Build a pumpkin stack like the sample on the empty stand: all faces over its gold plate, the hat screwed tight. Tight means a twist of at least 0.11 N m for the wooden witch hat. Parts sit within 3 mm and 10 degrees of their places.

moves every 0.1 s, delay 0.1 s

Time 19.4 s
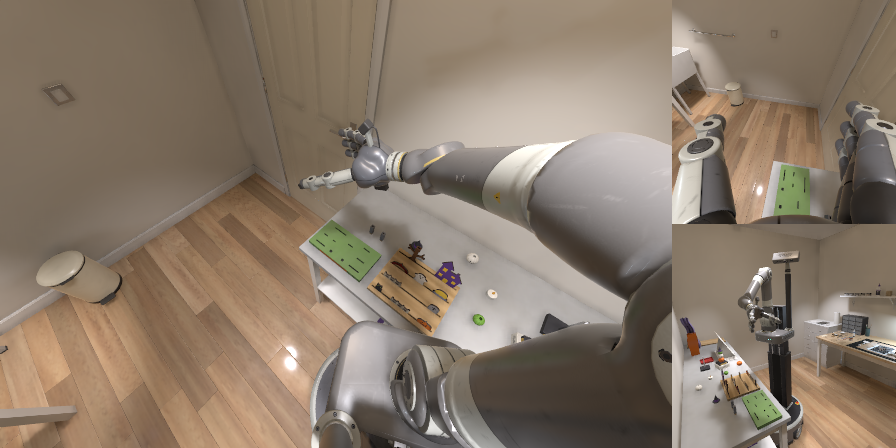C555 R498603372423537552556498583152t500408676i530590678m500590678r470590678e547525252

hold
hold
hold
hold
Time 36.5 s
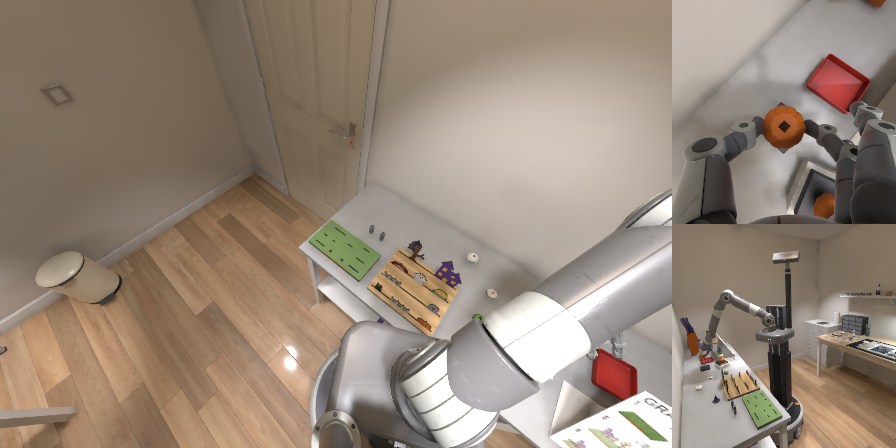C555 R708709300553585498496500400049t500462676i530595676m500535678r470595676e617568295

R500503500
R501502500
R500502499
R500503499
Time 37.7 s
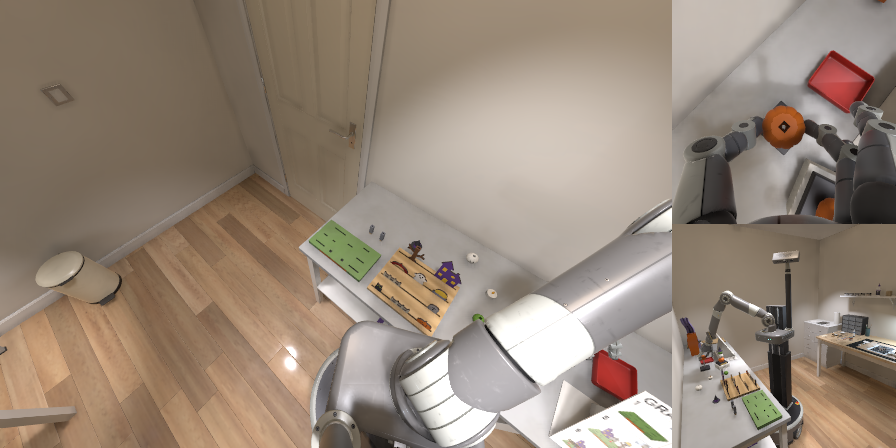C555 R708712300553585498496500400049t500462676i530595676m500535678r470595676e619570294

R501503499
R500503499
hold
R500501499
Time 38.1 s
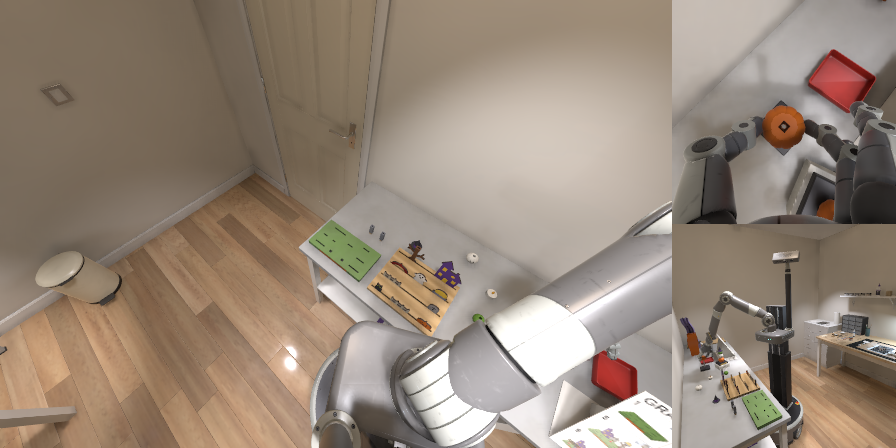C555 R708713300553585498496500400049t500462676i530595676m500535678r470595676e620570293

hold
R501502500
hold
R500501499
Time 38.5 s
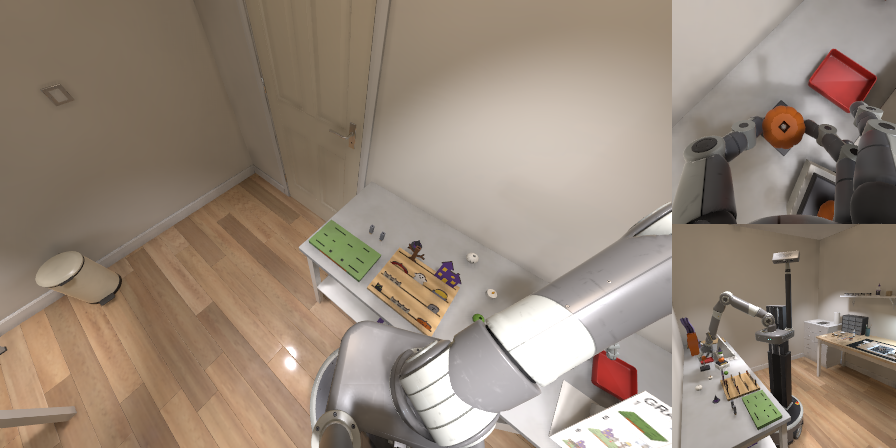C555 R708714300553585498496500400049t500462676i530595676m500535678r470595676e620571293

R500501499
hold
R500502500
hold
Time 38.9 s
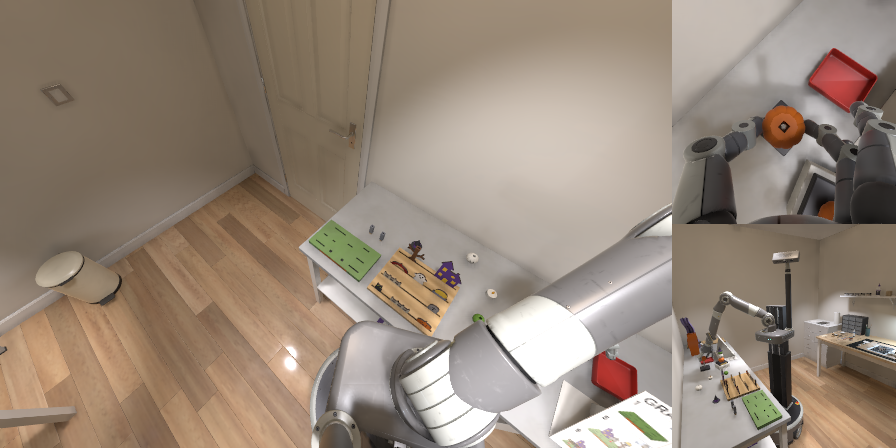C555 R708714300553585498496500400049t500462676i530595676m500535678r470595676e620571293

R500501499
R500501499
R500502499
hold
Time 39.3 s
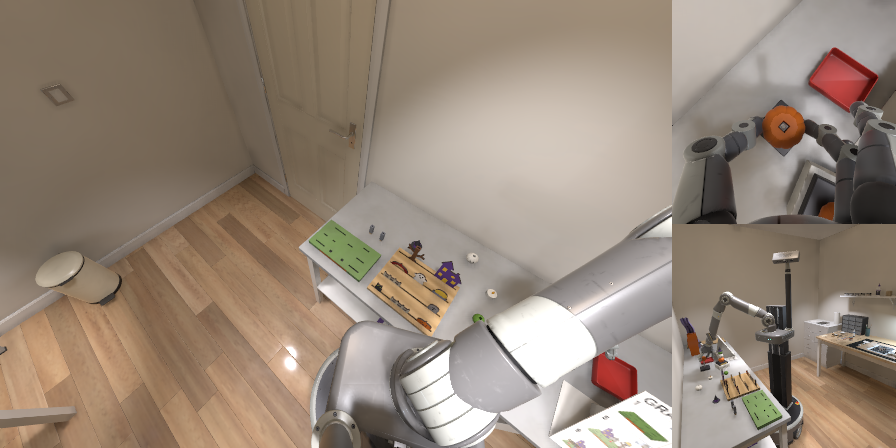C555 R708715300553585498496500400049t500462676i530595676m500535678r470595676e621571292

R500501499
R500502499
hold
hold
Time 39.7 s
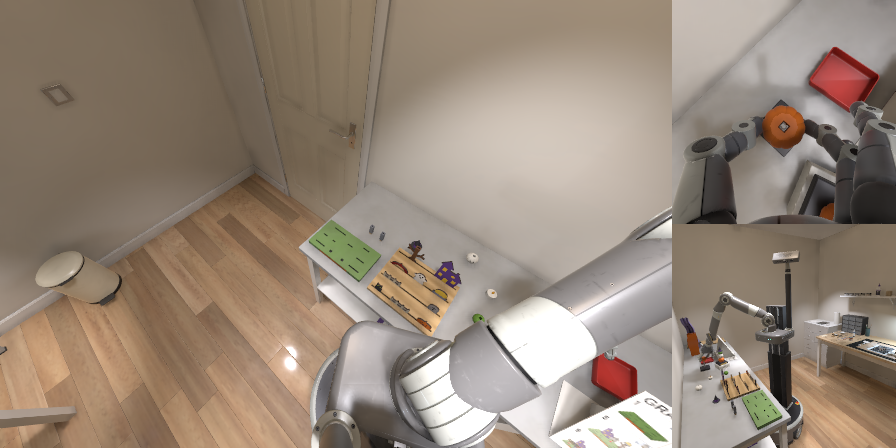C555 R708715300553585498496500400049t500462676i530595676m500535678r470595676e621572292

R500502499
hold
hold
R500502499
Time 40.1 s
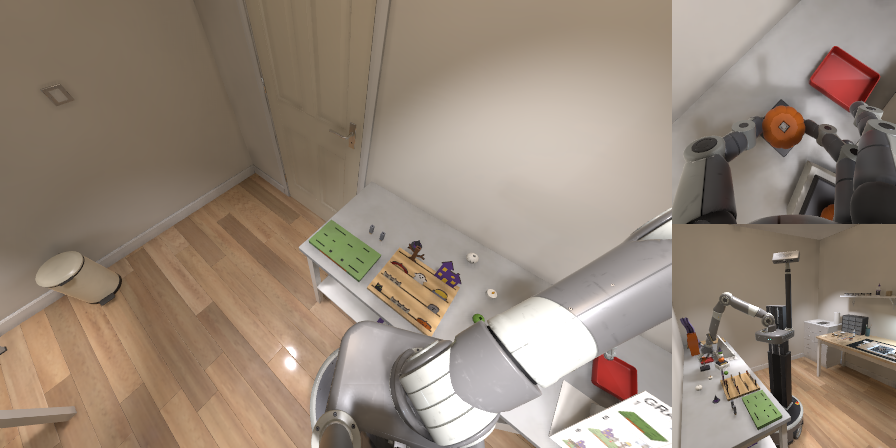C555 R708716300553585498496500400049t500462676i530595676m500535678r470595676e622572292

hold
R500502499
R500502499
hold
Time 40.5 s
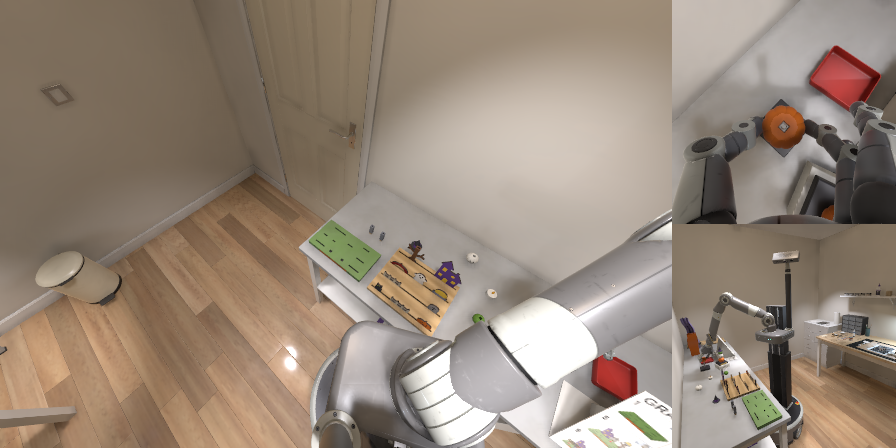C555 R708717300553585498497500400049t500462676i530595676m500535678r470595676e622572292

R500502499
hold
R500502499
hold
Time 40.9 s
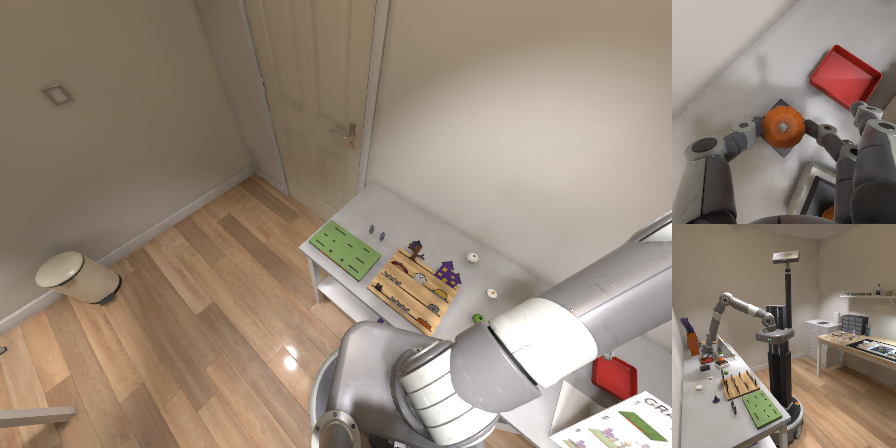C555 R708717300553585498497500400049t500462676i530595676m500535678r470595676e622573292

R500502499
hold
R501501499
R501501499
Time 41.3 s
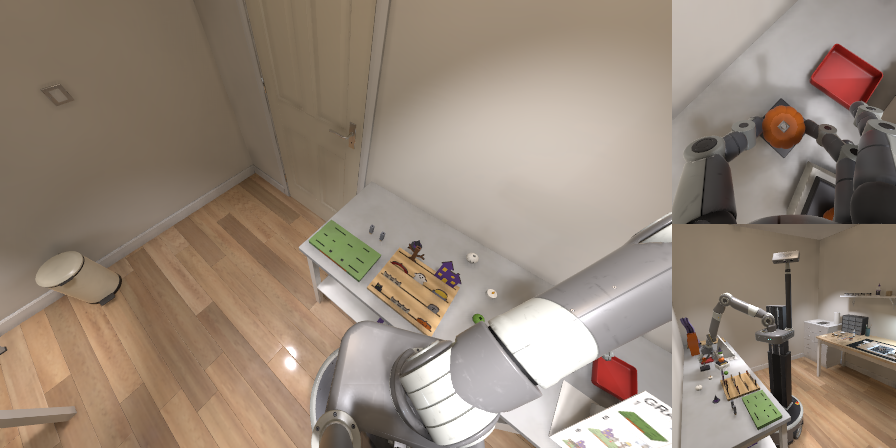C555 R708718300553585498497500400049t500462676i530595676m500535678r470595676e623573291

R500502499
hold
hold
R500501499
R500502499
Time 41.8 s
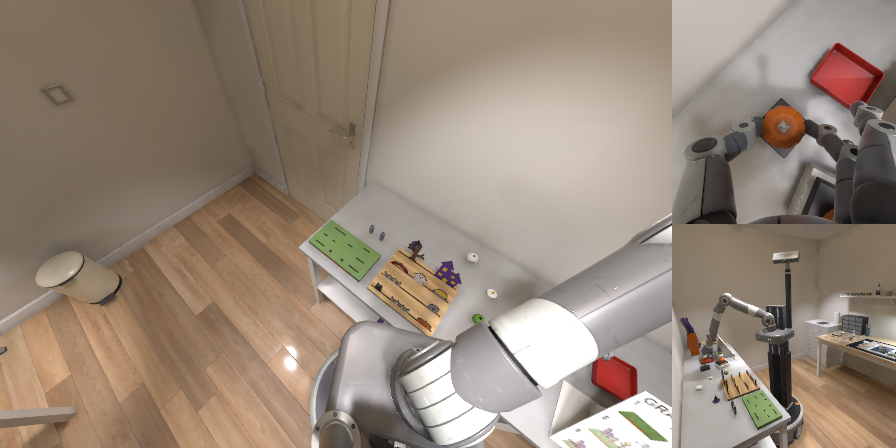C555 R708718300553585498497500400049t500462676i530595676m500535678r470595676e623574291

hold
R500502499
hold
hold
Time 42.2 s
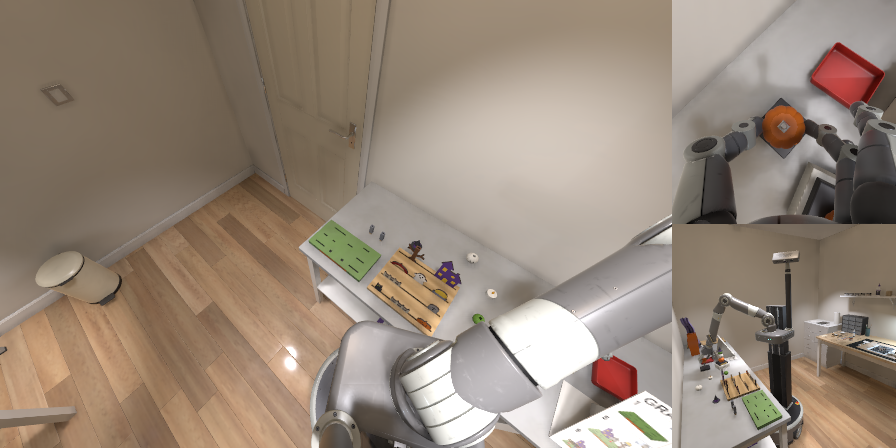C555 R708719300553585498497500400049t500462676i530595676m500535678r470595676e623574291

R500502499
hold
R501502500
hold
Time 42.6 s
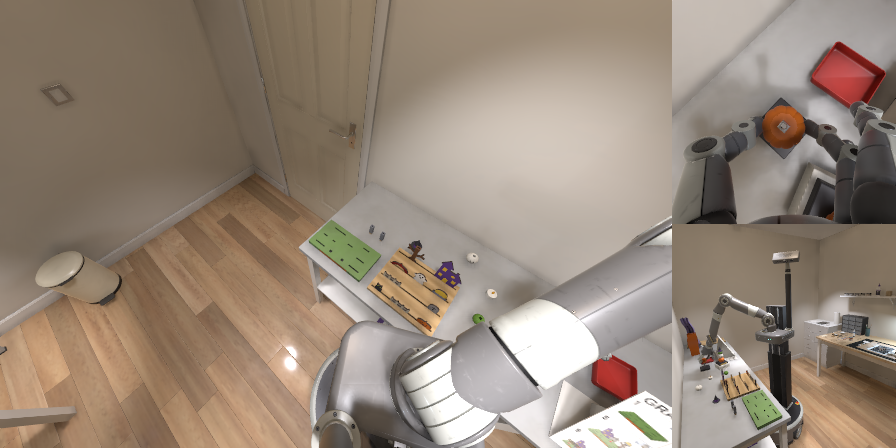C555 R708719300553585498497500400049t500462676i530595676m500535678r470595676e624575291

R500502499
hold
hold
R500502499
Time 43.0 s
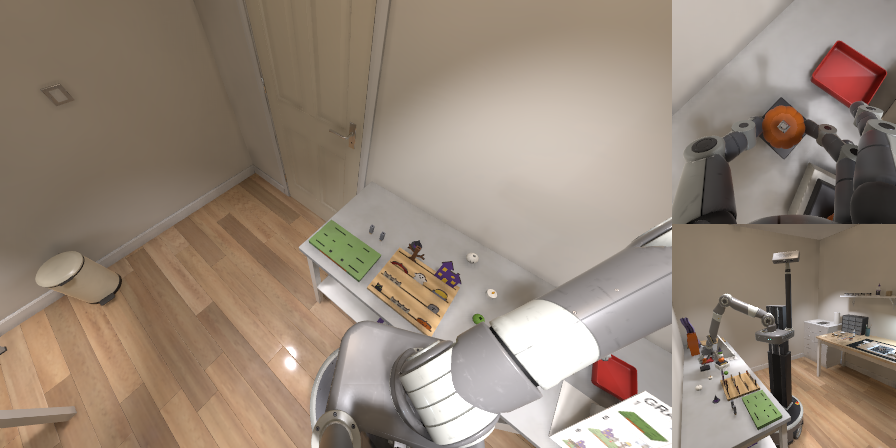C555 R708720300553585498497500400049t500462676i530595676m500535678r470595676e624575291

hold
R501502499
hold
R500501499
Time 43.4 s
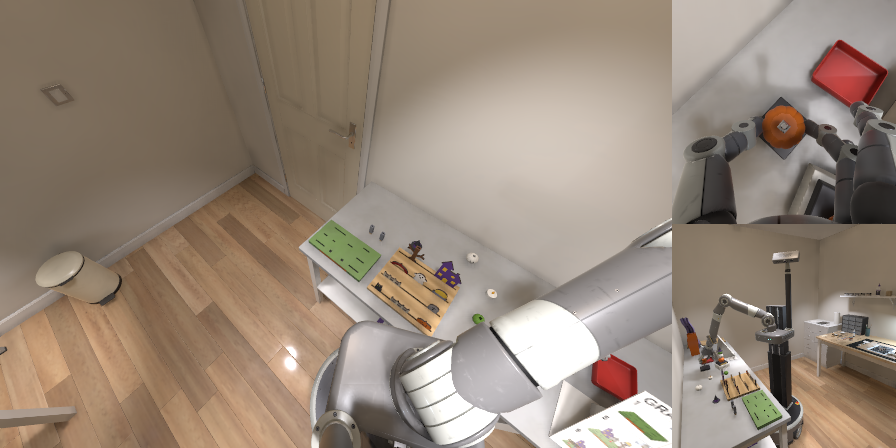C555 R708721300553585498496500400049t500462676i530595676m500535678r470595676e624576291

R500502499
hold
hold
R501501499
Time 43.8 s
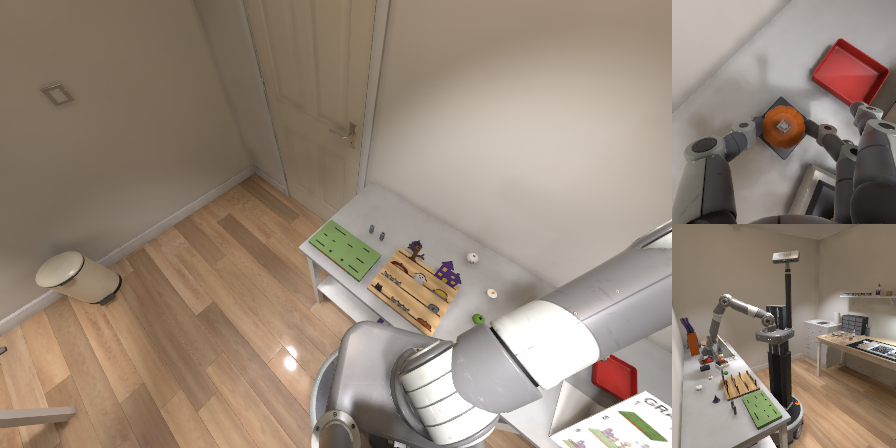C555 R708721300553585498496500400049t500462676i530595676m500535678r470595676e625576290

R501502499
hold
R500501499
R500501499
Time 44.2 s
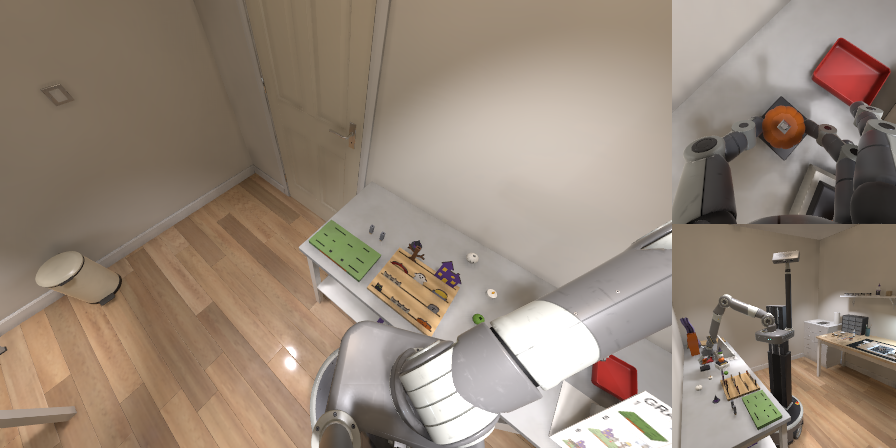C555 R708722300553585498496500400049t500462676i530595676m500535678r470595676e625576290

R500502499
hold
R500501499
R500502499
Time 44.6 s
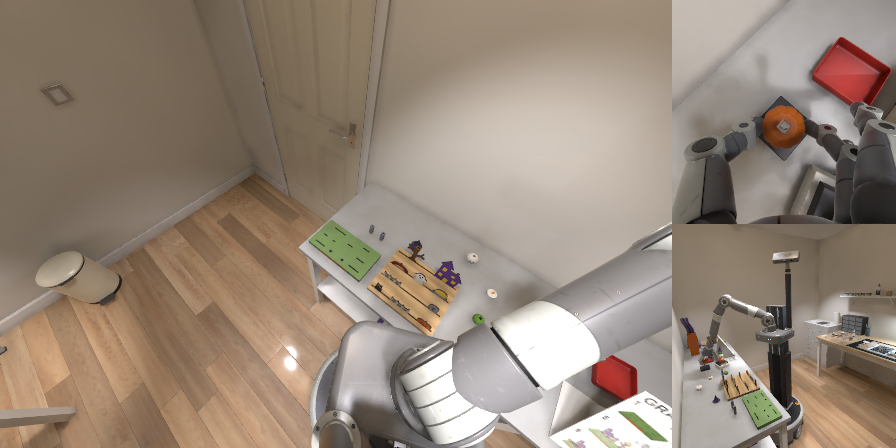C555 R708722300553585498496500400049t500462676i530595676m500535678r470595676e625577290

hold
hold
R500502499
hold
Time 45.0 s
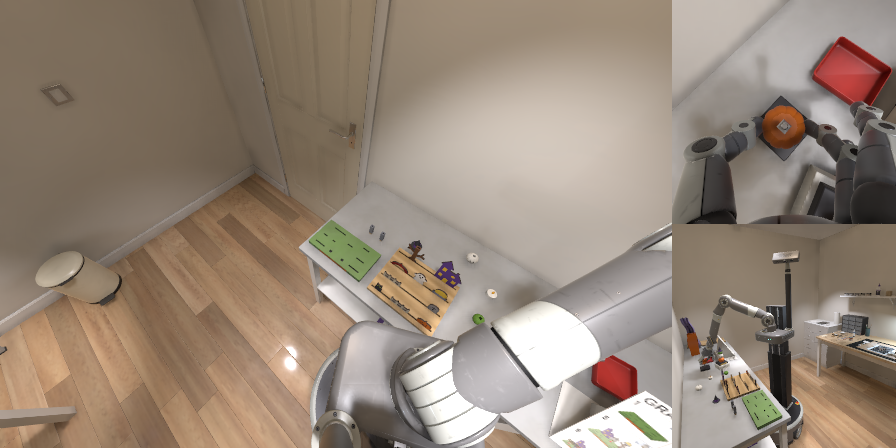C555 R708723300553585498496500400049t500462676i530595676m500535678r470595676e626577290

R500502499
R500502499
hold
R500502499
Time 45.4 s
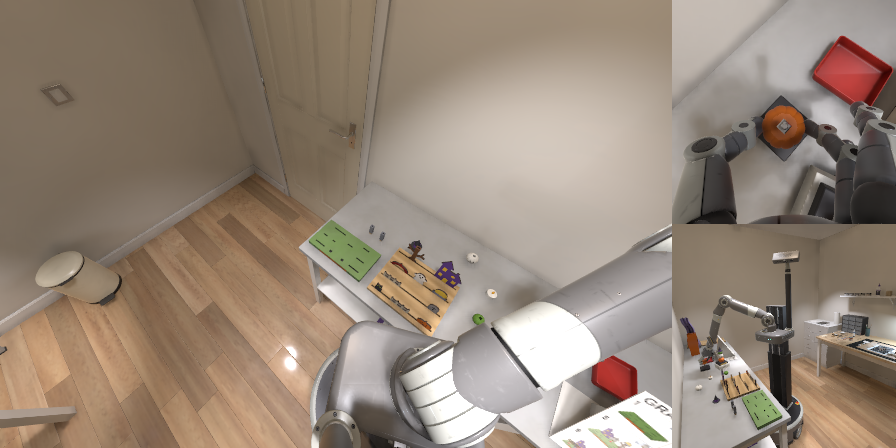C555 R708724300553585498497500400049t500462676i530595676m500535678r470595676e626578290

R500502499
R500502499
R500502499
hold
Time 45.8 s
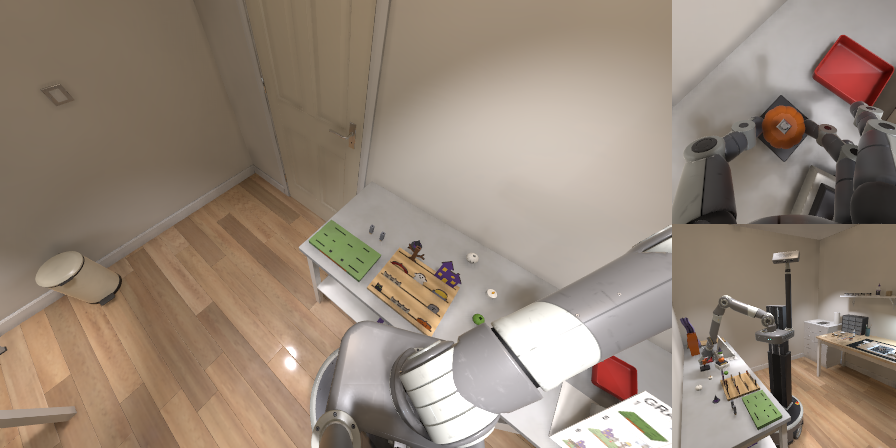C555 R708724300553585498497500400049t500462676i530595676m500535678r470595676e626578289

R500502499
hold
hold
hold
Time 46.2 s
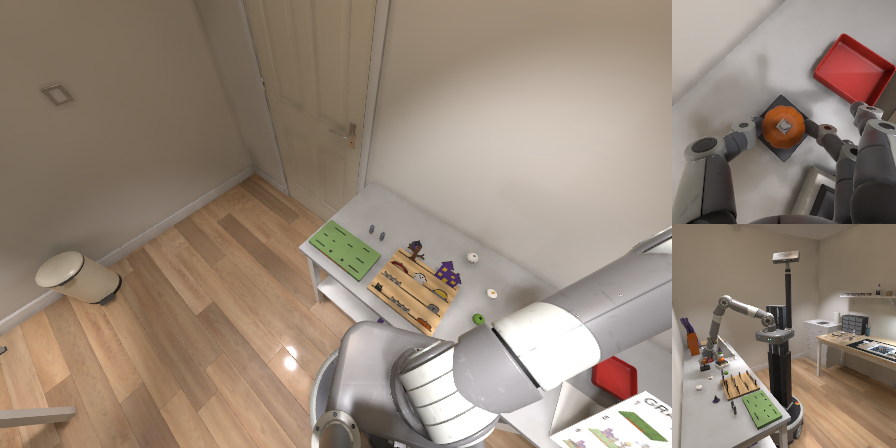C555 R708725300553585498497500400049t500462676i530595676m500535678r470595676e627579289

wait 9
R501505499
R500511499
R500514499
R501515499
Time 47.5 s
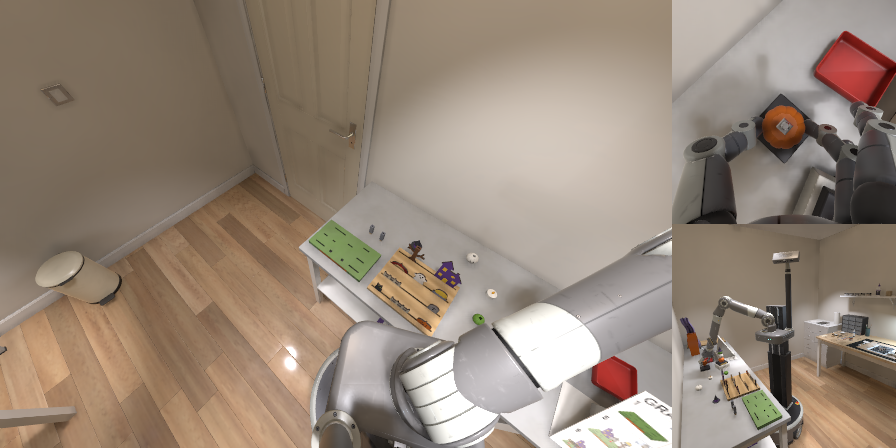C555 R708727300553585498497500400049t500462676i530595676m500535678r470595676e628580289

R501512499
R500508499
R500504499
hold
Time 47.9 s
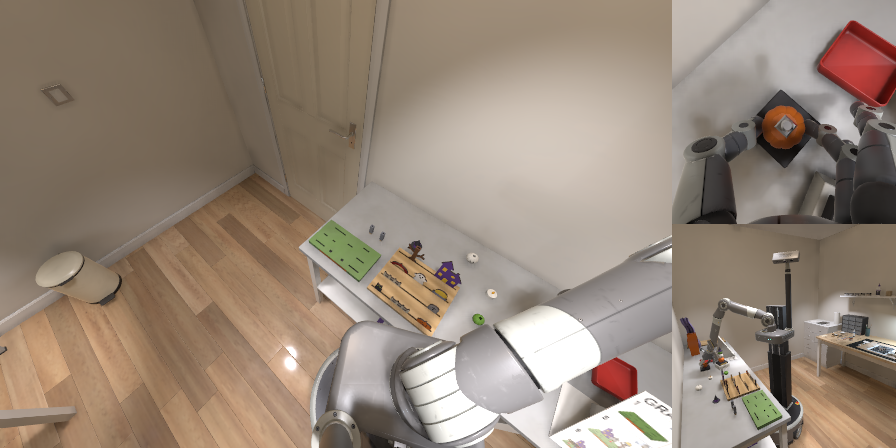C555 R708732300553585498497500400049t500462676i530595676m500535678r470595676e630584288

hold
R501501499t500511498m500482495
Rt500504500m500494499
Rt500499500m500501500
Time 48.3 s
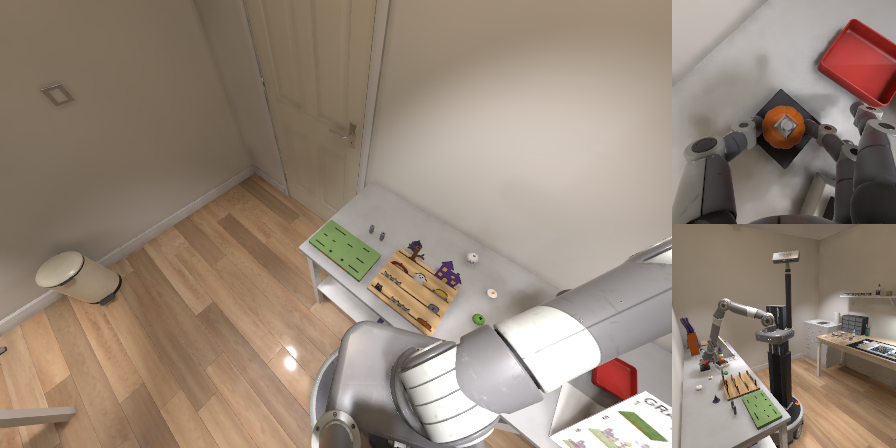C555 R708733300553585498497500400050t500462676i530595676m500535678r470595676e630585288

Rt500498500m500502500
Rt500497499m500503500
Rt500497500m500504500
hold
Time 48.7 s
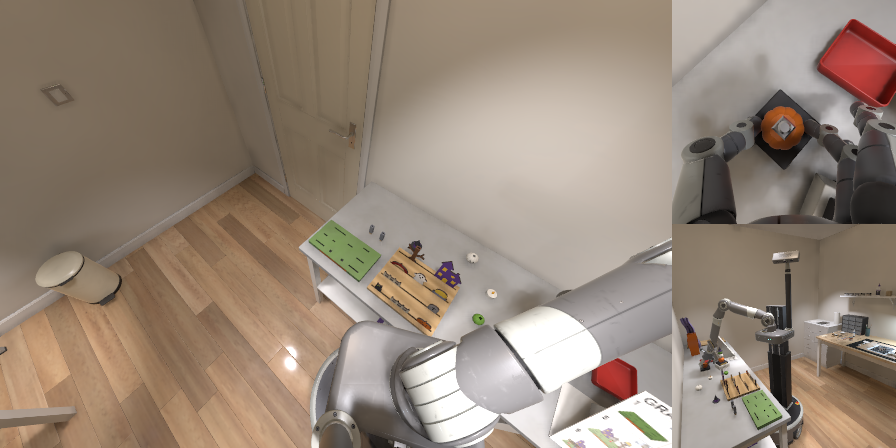C555 R708733300553585498497500400056t500458676i530595676m500537678r470595676e631585288

Rt500498500
Rt500499500i500505497m500502500r500505497
Ri500517491r500517491
Ri500520488r500520489
Ri500516490r500517489
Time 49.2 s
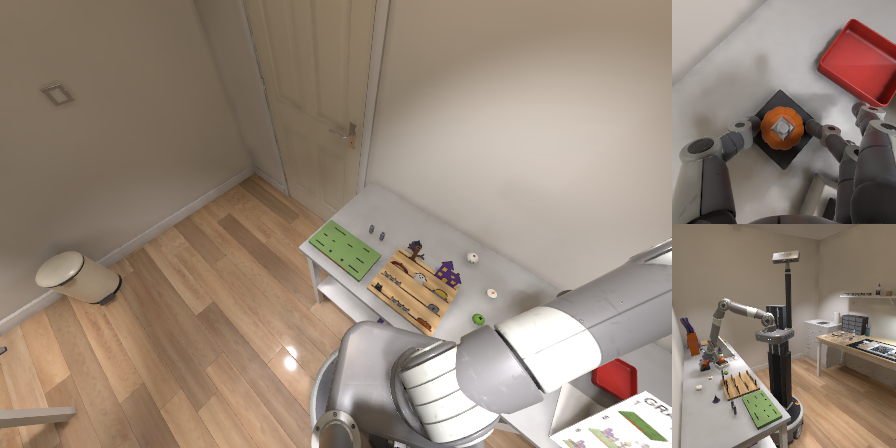C555 R708733300553585498496500400061t500456676i530600674m500540678r470600673e631585288

Ri500514490r500514490
R500498500t500497500i500511491m500504500r500511492
R500489500
R499478500i500503497r500503497
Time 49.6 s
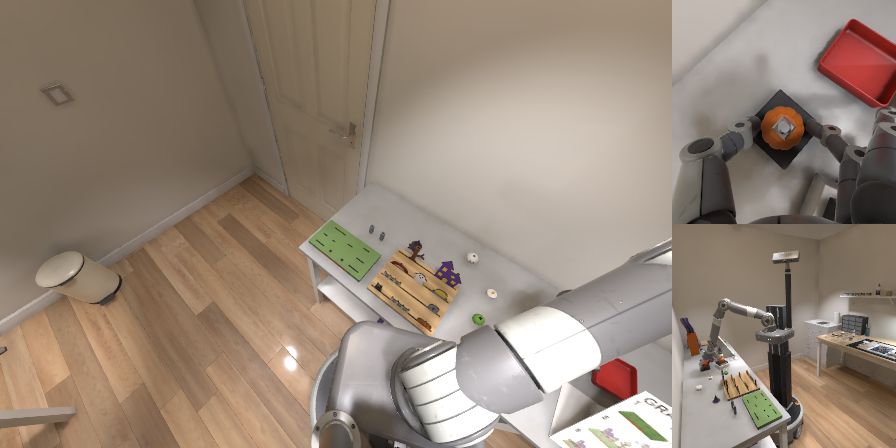C555 R708732300553585498496500400062t500456676i530621660m500541678r470621660e630585288

R499465500i500503497r500501499
R500455500499499499500i500503497r500503497
R500447500499498499500i500503497
R499445503500498500500i500503497
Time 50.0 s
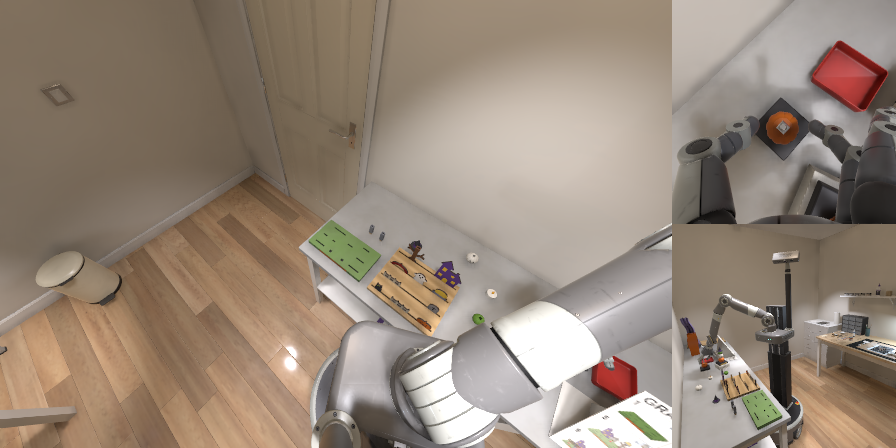C555 R708718300554584498497500400067t500454676i530619662m500544678r470622660e623574290

R495456515500498500500i500503497
R491470529499497500500i500503497
R487483540499497500500
R482494549499497499500i500505496
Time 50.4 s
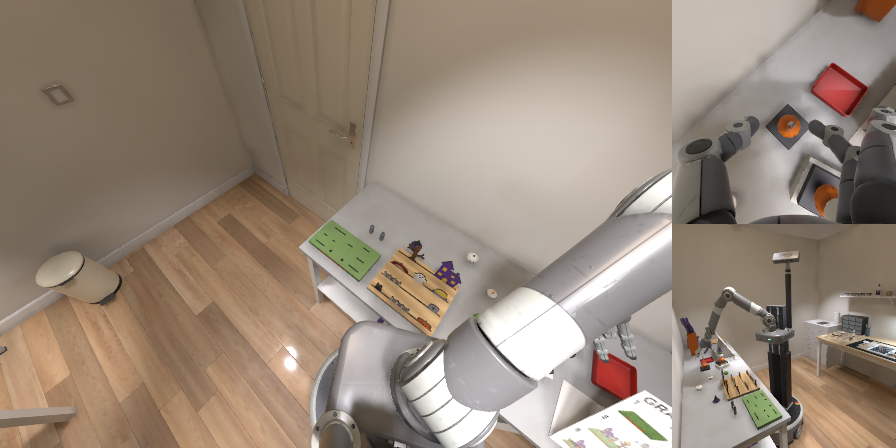C555 R706699306554584501501500400067t500454676i530616664m500544678r470622659e609562300

R478504552499498499500
R476510554500497499500
R474514553500497498500i500505496
R473516548500497498500i500504496
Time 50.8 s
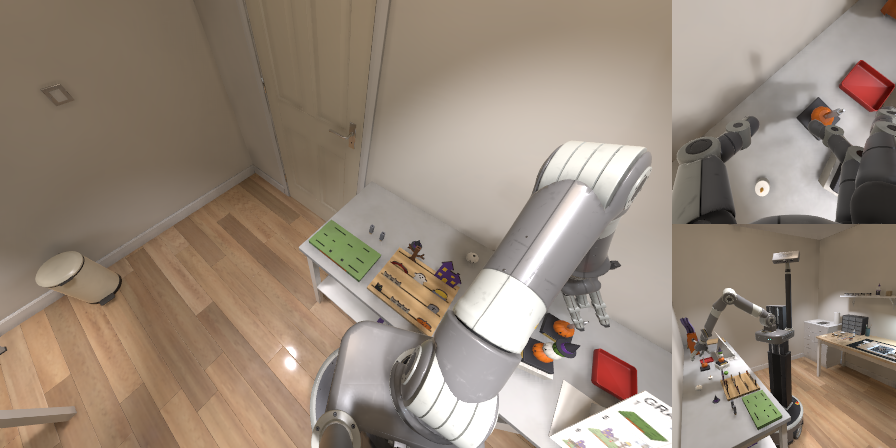C555 R697699328555584503505500400067t500454676i530620661m500544678r470622659e594567319

R470518547500497499500
R467519546500497499500i500504496
R465520543500497499500
R463522539500497499500
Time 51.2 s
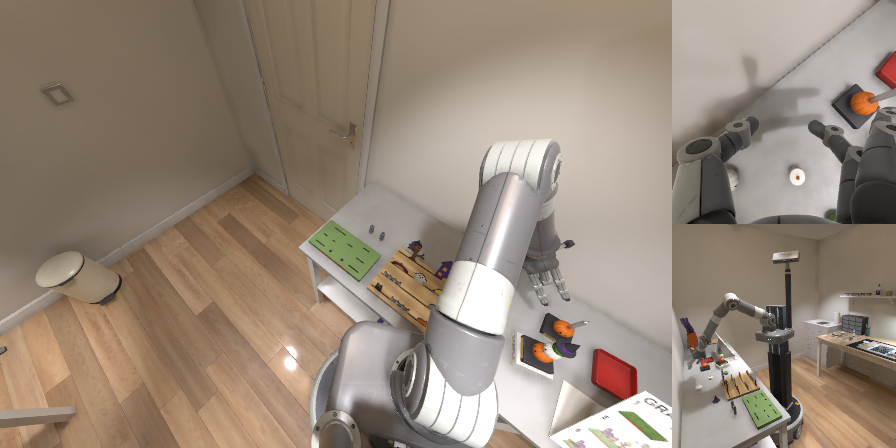C555 R683707350556583506510500400067t500454676i530620661m500544678r470622659e580576334

R462522533500497499500
R464519526
R469516519500499500500
R477512513500498500500
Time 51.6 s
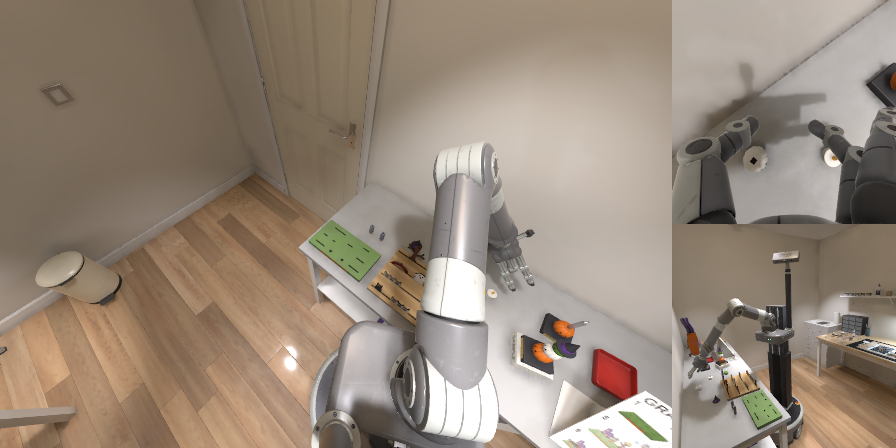C555 R667716364557582507513500401067t500454676i530621660m500544678r470622659e564586343

R487507506i500505496
R495503502
R498501501500500500500
Ri500501499
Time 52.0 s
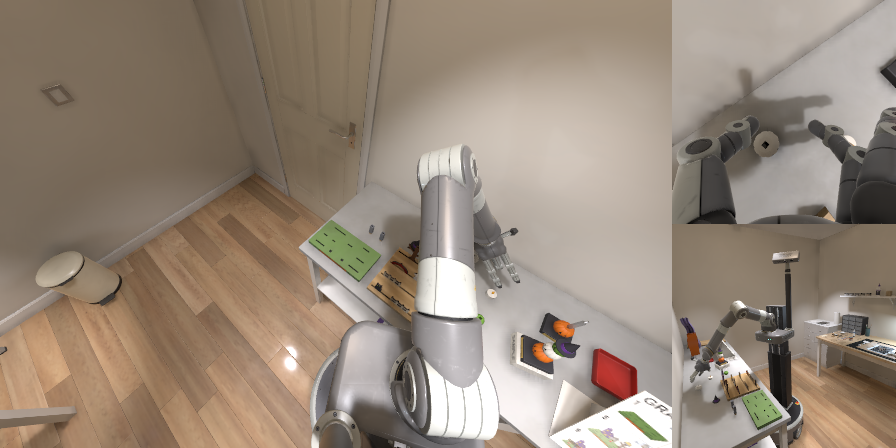C555 R660720368557582508515500401067t500454676i530624658m500544678r470622659e559588345

hold
R497502501
R489507504
R481513508
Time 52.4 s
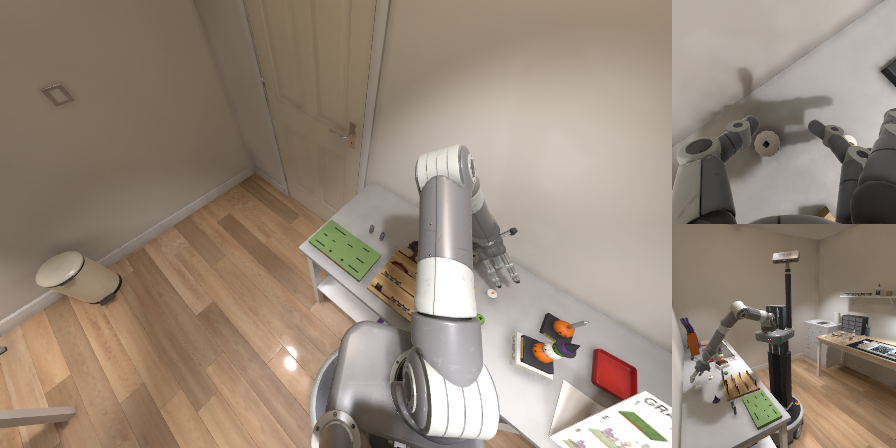C555 R660720369557582508515500401067t500454676i530625656m500544678r470622659e557589345

R477518510
R480520509
R489523507
R497523505
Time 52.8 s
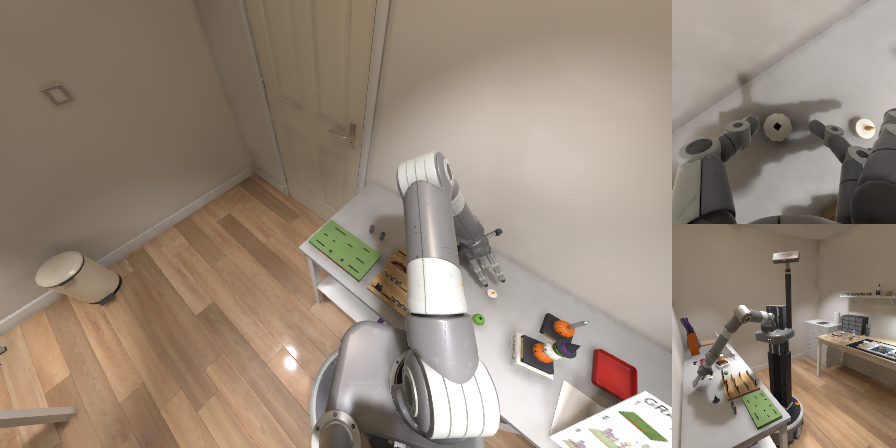C555 R651727372557582508515500401067t500454676i530625656m500544678r470622659e549596348

R502520503
R504515502
R504512500
R503507501
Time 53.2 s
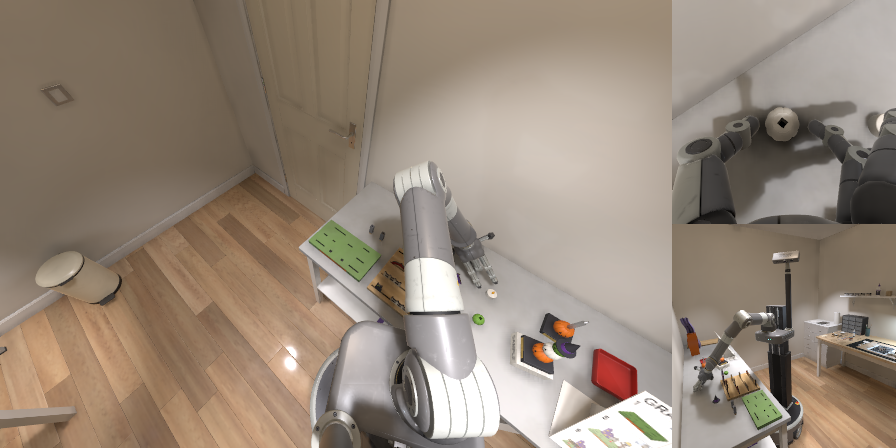C555 R651736374557582508515499401067t500454676i530625657m500544678r470622659e551604350

R502503500
hold
hold
Rt500504500m500496500r500503497
